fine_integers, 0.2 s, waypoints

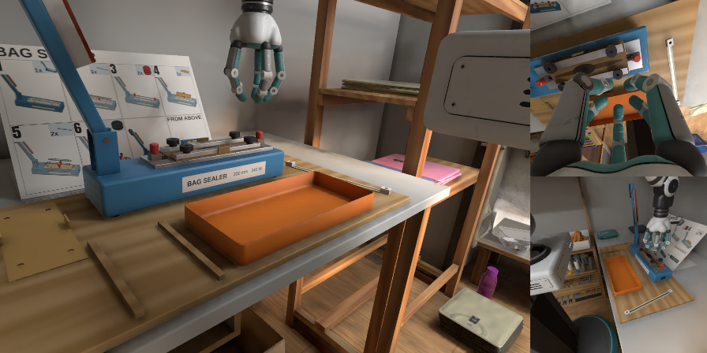R 580 81 200, 0 0 -100, -91 -41 0, 36, tips 0 -26 147, 25 -8 146, 15 21 147, -15 21 147, -25 -8 146. Base. Camera 34 494 264, 72 -61 -33, -63 -78 6
57973,8097,20029,-26324,17086,40,3581,0,-2629,14659,2490,-786,14637,1504,2058,14652,-1545,2084,14687,-2489,-790,14637,0,0,0

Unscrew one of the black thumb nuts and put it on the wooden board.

57997,8142,19733,-26328,17086,42,3602,0,-2652,14658,2429,-835,14681,1602,2088,14681,-1576,2106,14701,-2428,-839,14682,-4,14,-1
